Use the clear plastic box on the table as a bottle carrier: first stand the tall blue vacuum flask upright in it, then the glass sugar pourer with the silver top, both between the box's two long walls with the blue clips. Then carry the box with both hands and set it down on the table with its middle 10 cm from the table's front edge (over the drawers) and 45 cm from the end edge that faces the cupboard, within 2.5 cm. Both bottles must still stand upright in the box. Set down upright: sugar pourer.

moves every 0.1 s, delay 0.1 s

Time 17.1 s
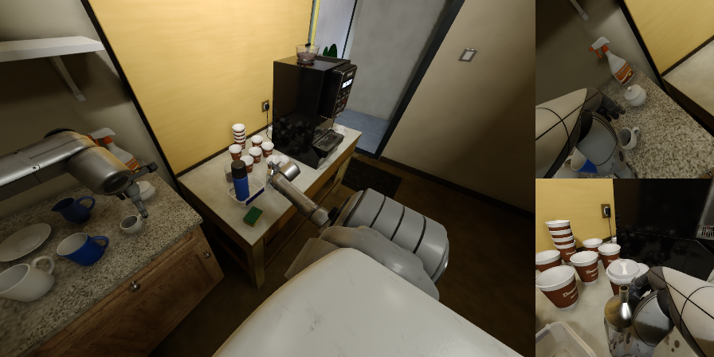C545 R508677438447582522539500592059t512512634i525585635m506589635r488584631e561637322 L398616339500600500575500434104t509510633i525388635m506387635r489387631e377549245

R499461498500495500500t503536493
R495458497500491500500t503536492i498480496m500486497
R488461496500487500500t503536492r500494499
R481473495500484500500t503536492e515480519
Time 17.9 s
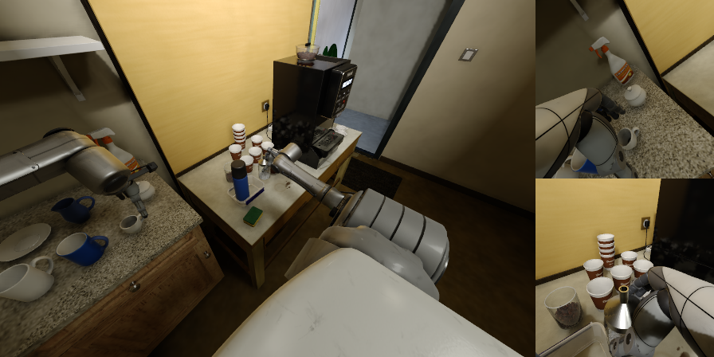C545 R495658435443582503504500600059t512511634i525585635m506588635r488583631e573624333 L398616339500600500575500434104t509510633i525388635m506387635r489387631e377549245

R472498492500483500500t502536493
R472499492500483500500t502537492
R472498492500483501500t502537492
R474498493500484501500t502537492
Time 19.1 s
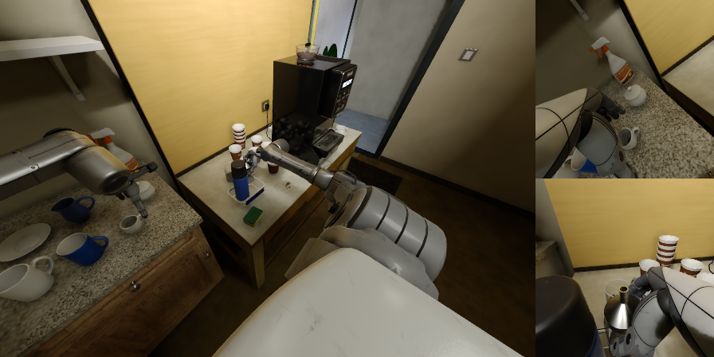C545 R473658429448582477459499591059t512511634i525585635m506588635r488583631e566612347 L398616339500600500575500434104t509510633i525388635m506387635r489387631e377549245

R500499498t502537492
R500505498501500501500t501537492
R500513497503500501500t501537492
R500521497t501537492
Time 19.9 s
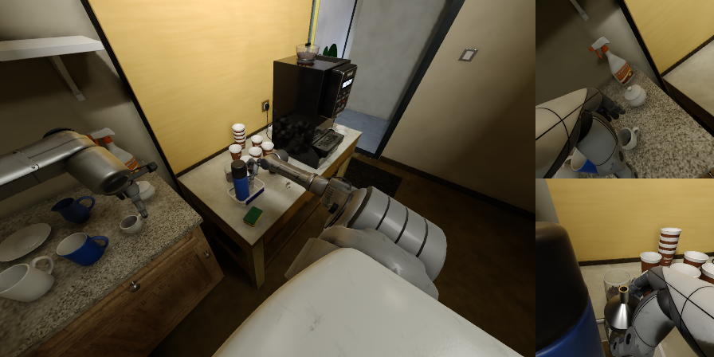C545 R473672428446582479459496591059t512511634i525585635m506588635r488583631e563617345 L398616339500600500575500434104t509510633i525388635m506387635r489387631e377549245

R501511499t501537492
R501507499t501537492
R500505498t501537492
R499502498t501537492
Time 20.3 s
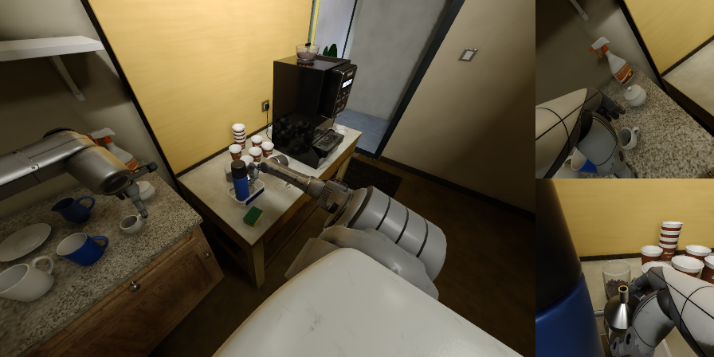C545 R473678428446582479459496591059t512511634i525584635m506588635r488582631e560619344 L398616339500600500575500434104t509510633i525388635m506387635r489387631e377549245

Rt501537492
Rt501537492
Rt501537492
Rt500528496i499485498m500490498r501496499
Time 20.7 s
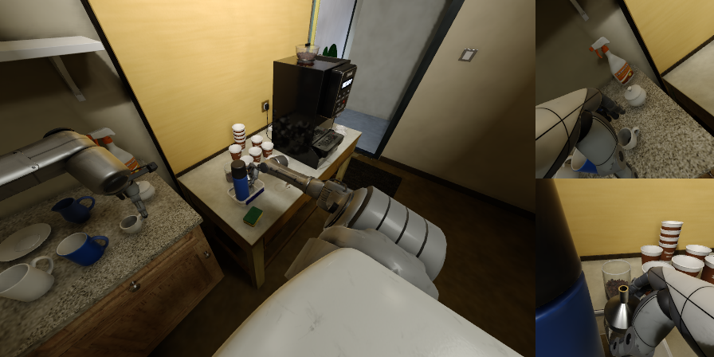C545 R473678429446582479459496591059t512511634i525584635m506588635r488582631e560619344 L398616339500600500575500434104t509510633i525388635m506387635r489387631e377549245

R500500498t500510500i500495500m500497500r500499500
Rt500499500i500501500m500501500r500501500
R501499498
Ri500501500m500501500r500501500
R501498498t500500499i500501500m500501500r500501500
R501496499t500498500i500503500m500503500r500503500
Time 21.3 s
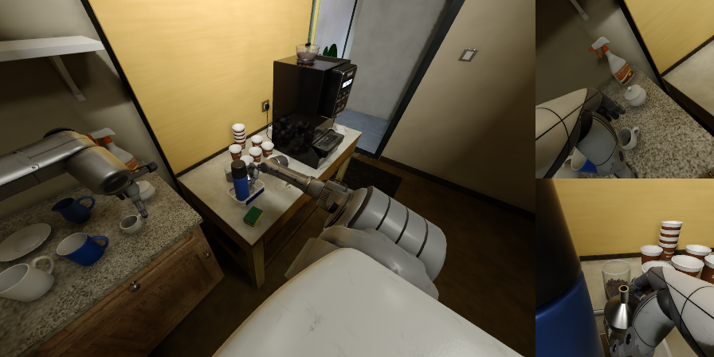C545 R473678429446582479459496591063t512509634i525587636m506589636r488584631e560619344 L398616339500600500575500434104t509510633i525388635m506387635r489387631e377549245

R505491501t499495500i499507500m500507500r500510500
R510484502t499494500i499510500m500509500r500513500
R515476504t499496500i500508500
R518470505t500499500m500502499
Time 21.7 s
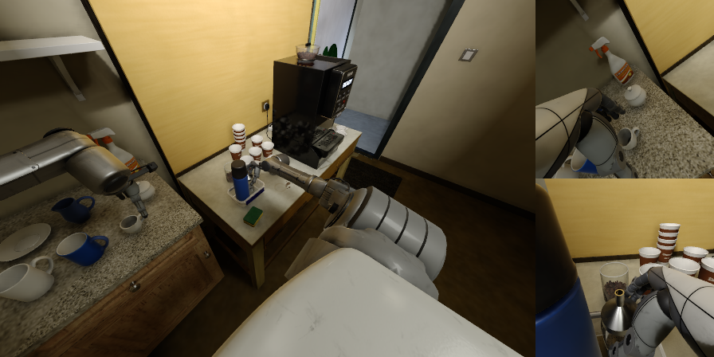C545 R476675429446582480459496591074t511504634i525594636m507596636r488593631e563618344 L398616339500600500575500434104t509510633i525388635m506387635r489387631e377549245

R516474504m500499500
R511481503t500501500m500499500
R505490500t500501500
hold
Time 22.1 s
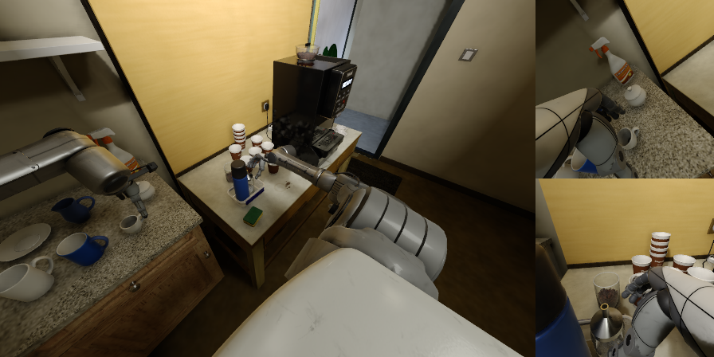C545 R482665432446582480459496591078t511503634i525598636m507598635r488598631e569613346 L398616339500600500575500434104t509510633i525388635m506387635r489387631e377549245

hold
hold
R502500499500503500500t500503501i500499500m500498500r501498500
R503501499500506500500t501507501i500496500m500495500r501495500
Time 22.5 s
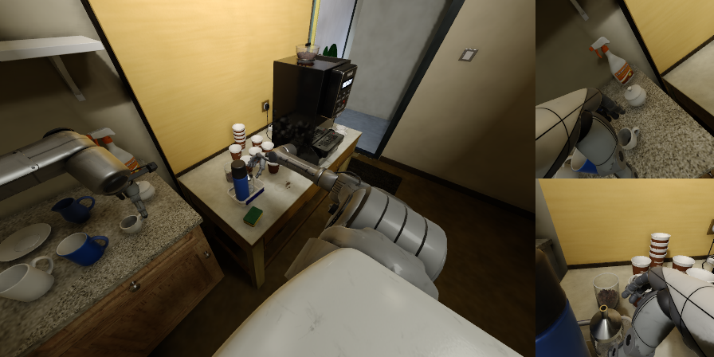C545 R482664432446582480459496591078t511504634i525598636m507598635r488598631e570612346 L398616339500600500575500434104t509510633i525388635m506387635r489387631e377549245

R504502499500510501500t502509500i500492500m500492500r500491500
R505502499500513502500t502510500i500490500m500490500r500490500
R507503499499516503500t501509500i500489500m500489500r500489500
R506504499500518503500t501509500i500489500m500489500r500489500
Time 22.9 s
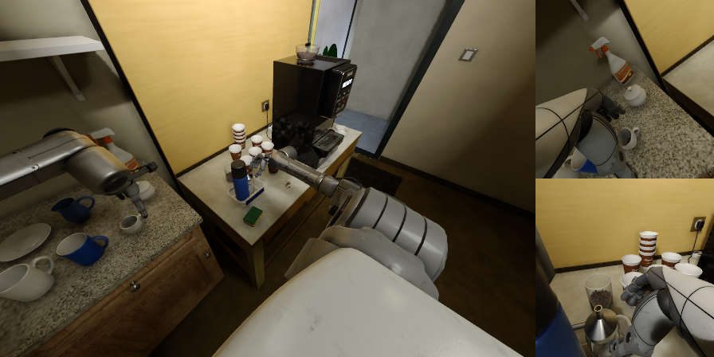C545 R484666433443581487473496596061t512513634i525590636m506590636r489589631e570617341 L398616339500600500575500434104t509510633i525388635m506387635r489387631e377549245

R506505499500518502500t502509500i500489500m500489500r500489500
R506504499500518503500t502509500i500489500m500489500r500490500
R506505499500518503500t501509500i500494500m500495500r500495500
R506506499500518502500t500503500i500495500m500496500r500496500
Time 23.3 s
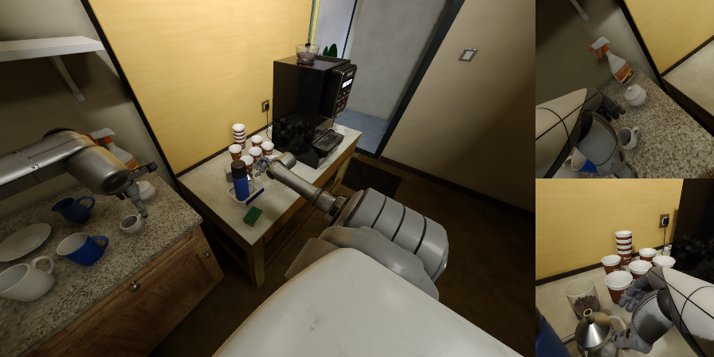C545 R487667434438578502499496600035t514524634i525576636m506576636r489575631e566629331 L398616339500600500575500434104t509510633i525388635m506387635r489387631e377549245

R506505499500518502500t501503500
R506504499500518502500t500504499i500495499m500497499r500499500
R506504499499519502500t500501500i500499500m500499500e469515483
R505506499499518503500t500501500
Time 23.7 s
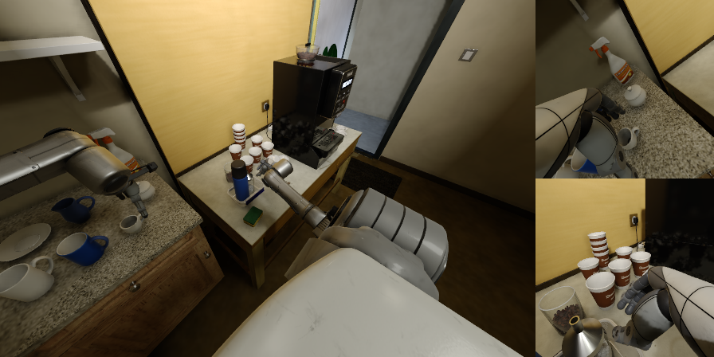C545 R490670435438576519526498597025t515529634i525570636m506571635r489571631e555639321 L398616339500600500575500434104t509510633i525388635m506387635r489387631e377549245

R501511499500516502500i500502500
R497517497500513501500
R493517496
R492514496501502500500
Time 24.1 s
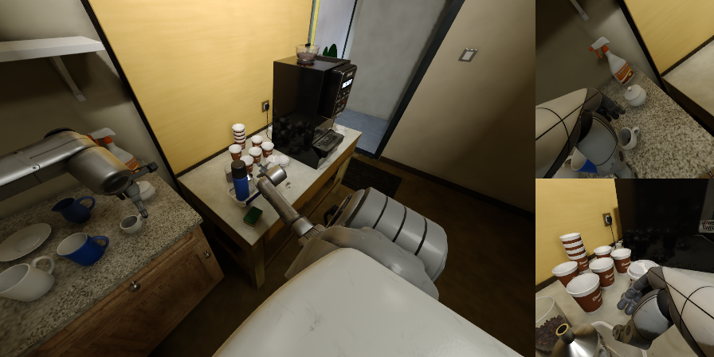C545 R491675435441574532548500588025t515530634i525571635m506571636r489572631e542644315 L398616339500600500575500434104t509510633i525388635m506387635r489387631e377549245

R496508497
R499502498
hold
hold
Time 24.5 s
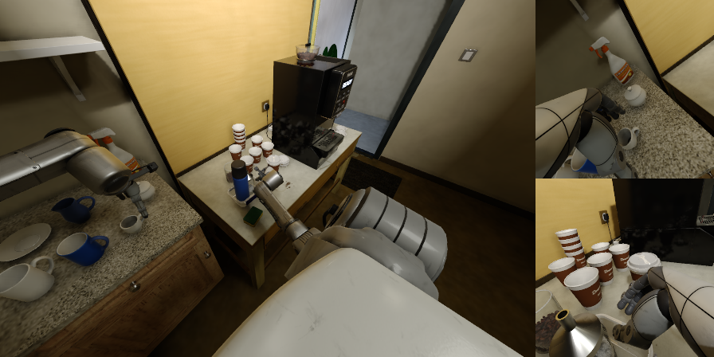C545 R489679435442574533549500587025t515530634i525571635m506571636r489572631e539645313 L398616339500600500575500434104t509510633i525388635m506387635r489387631e377549245

hold
L502500499501500499500
L507500500502498496500
R500498499 L515501501503497492500e502502504
L523502503504495488500e503503505
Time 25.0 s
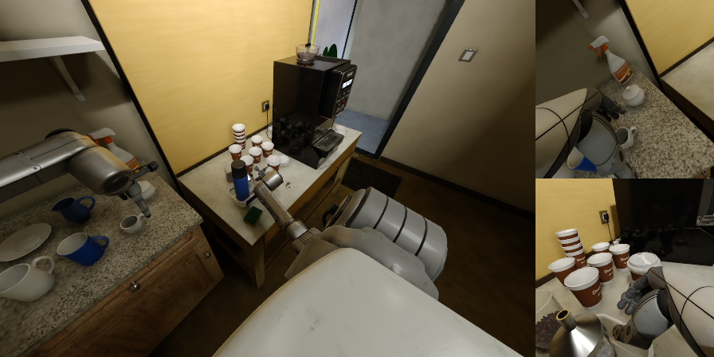C545 R489679435442574533550500587025t515530634i525571635m506571636r489572631e539645313 L401617339504600501576498435104t509510633i525388635m506387635r489387631e377550245

L529503504505493484500e503504505
L536503505506491479500e502506504
L543500506507488474500e504506505
L549497507506485470500e503506505
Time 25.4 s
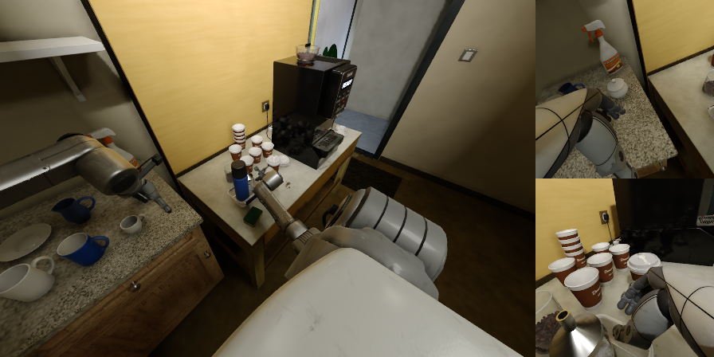C545 R489679435442574533549500587025t515530634i525571635m506571636r489572631e538644313 L416618342530595511581481444104t509510633i525388635m506387635r489387631e378551247

Re499499502 L552493508505482466500e504508506
L555488508503479462500e504510505
L556484509501476458500e505512506
L554478510498472455500e505511506
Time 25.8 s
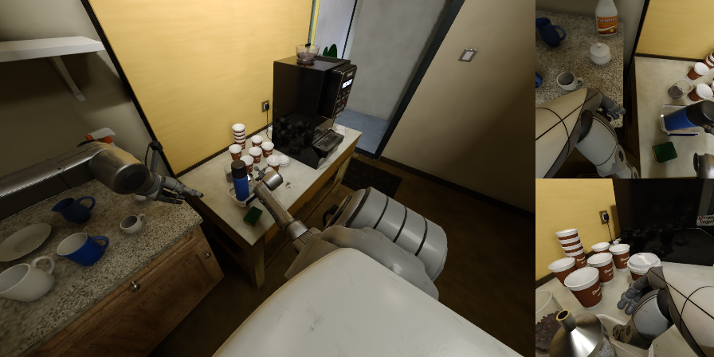C545 R489679435442574533549500587025t515530634i525571635m506571636r489572631e539645313 L441614347567567531574442465104t509510633i525388635m506387635r489387631e380553249

L551474510493470452500e506510507
L547470512489468450500e506512506
L539467514485466448500e507514507
L532468515481466445500e506515505
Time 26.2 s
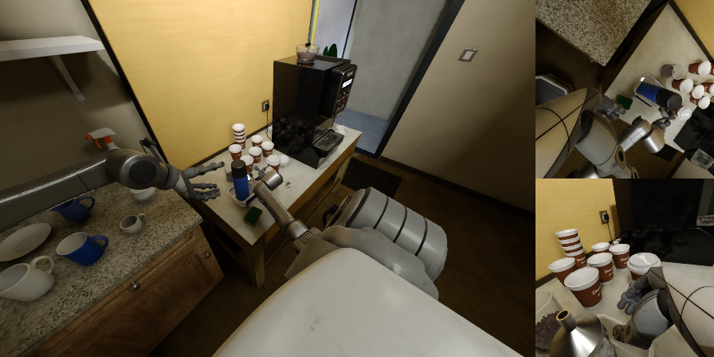C545 R489679435442574533549500587025t515530634i525571635m506571636r489572631e539645313 L463600354576519562523403501104t509510633i525388635m506387635r489387631e383556252

L525469516477465444500e507516506
L517473518472466443500e509517508
L512478518469467442500
L506483519467467442500
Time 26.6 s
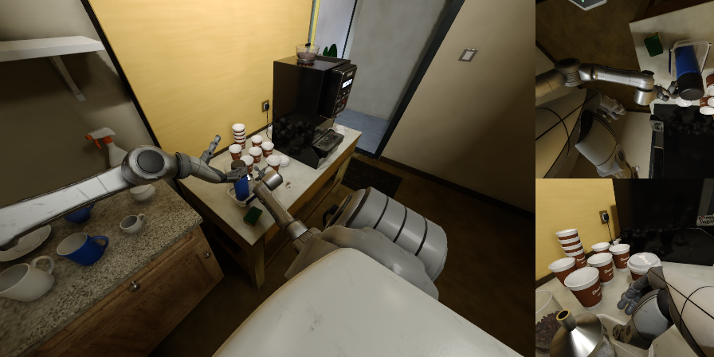C545 R489679435442574533550500587025t515530634i525571635m506571636r489572631e539645313 L471587364538500592436428527104t509510633i525388635m506387635r489387631e386560256

L502489518466468443500
L498495517465469443500
L496501516465471444500
L495506515465472445500
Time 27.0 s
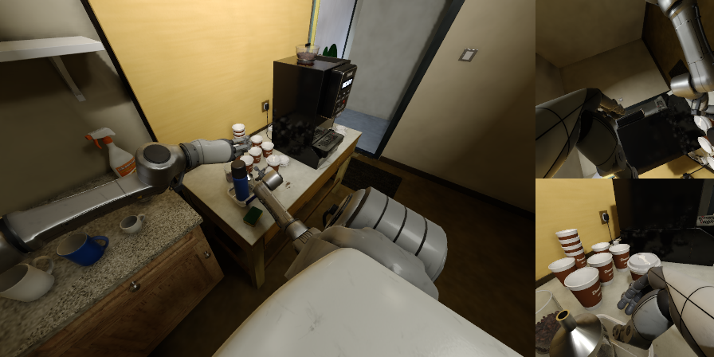C545 R489679435442574533550500587025t515530634i525571635m506571636r489572631e538644313 L470585373505536593401514500104t509510633i525388635m506387635r489387631e390564259

L495511514466472447500
L494514512468472450500e510513506
L494517510470473453500e510512506
L493519508472473456500e509511505
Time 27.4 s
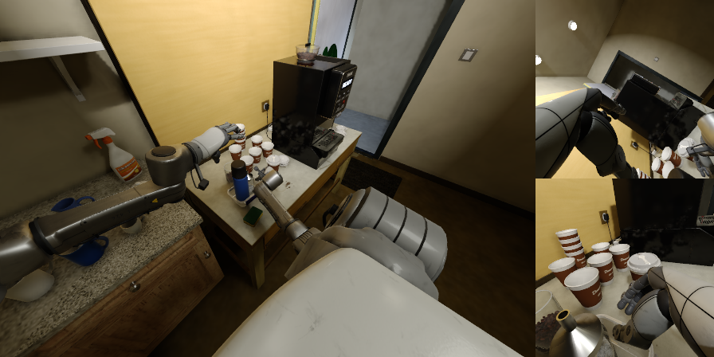C545 R489679435442574533550500587025t515530634i525571635m506571636r489572631e538644313 L468592379515573567447563443104t509510633i525388635m506387635r489387631e393569261

L493522506474474460500e509510505
L494523504477476465500e508511503
L495522502479477469500e508508504
L496521500481479473500e507505504
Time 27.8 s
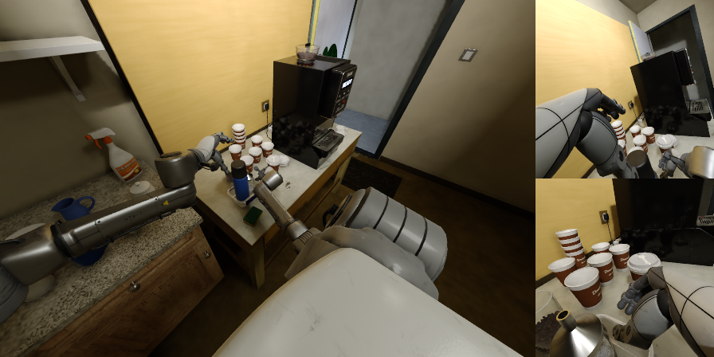C545 R489679435442574533550500587025t515530634i525571635m506571636r489572631e539644313 L466602381540579546509547412104t509510633i525388635m506387635r489387631e397573263

L496519498484482478500e506505503
L496517497487484482500e506504504
L497514497489487486500e505502503
L498510497492490490500e505501504
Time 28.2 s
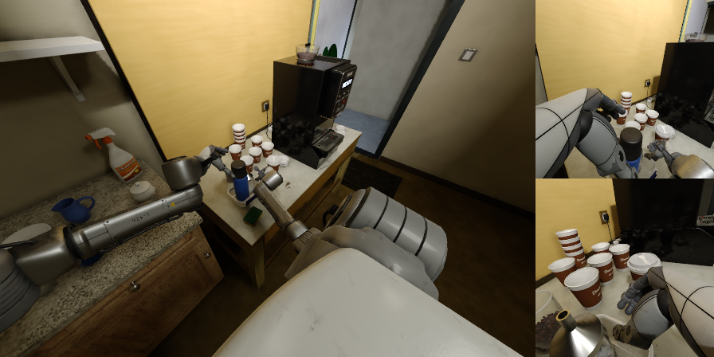C545 R489679435442574533550500587025t515530634i525571635m506571636r489572631e539644313 L465611381554573541544517412104t509510633i525388635m506387635r489387631e399575263

L499506498495494494500
L500502498497497498500
hold
hold
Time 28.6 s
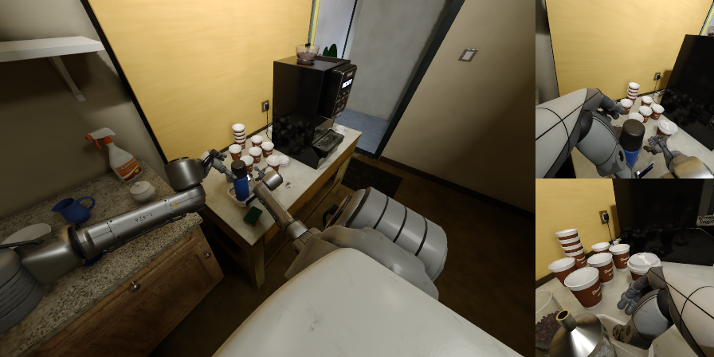C545 R489679435442574533550500587025t515530634i525571635m506571636r489572631e538644313 L465614380557572540552507415104t509510633i525388635m506387635r489387631e400576264

hold
hold
hold
L500498497
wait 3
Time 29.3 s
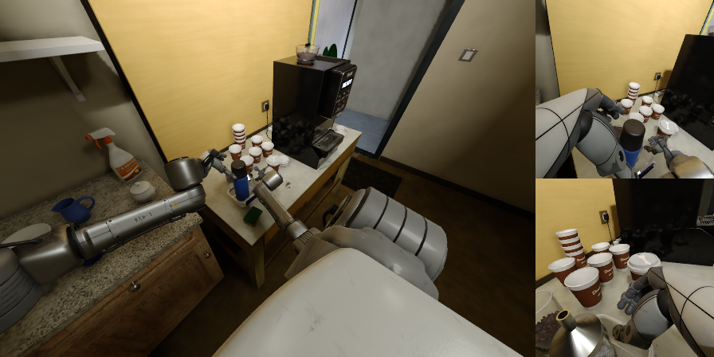C545 R489679435442574533549500587025t515530634i525571635m506571636r489572631e538644313 L464613380557572540552507415104t509510633i525388635m506387635r489387631e399575264

Lt500499500i500498499
Lt502488503i503487495m500493499r500498500
Lt508448503i506473485m500478495r497486496
Lt514421492i509466477m500459485r493474488
L500498498t515421481i509472476m500457478r489466479
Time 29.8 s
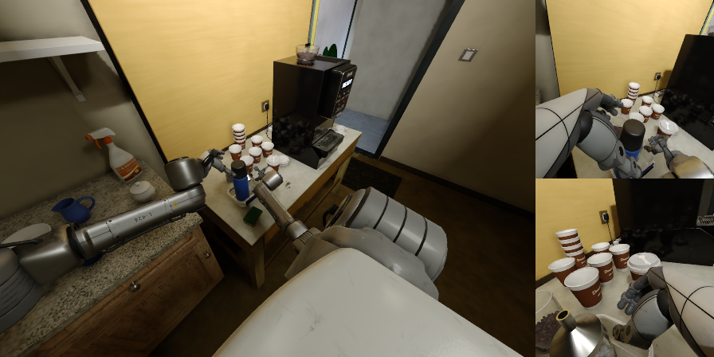C545 R489679435442574533549500587025t515530634i525571635m506571636r489572631e538644313 L464613380557572540552507415093t513479638i529368625m507372633r487378629e399575264

Lt510450480m500469477r490470476
Li503490488m499485484r494481482
Lt502492494r497491490
hold
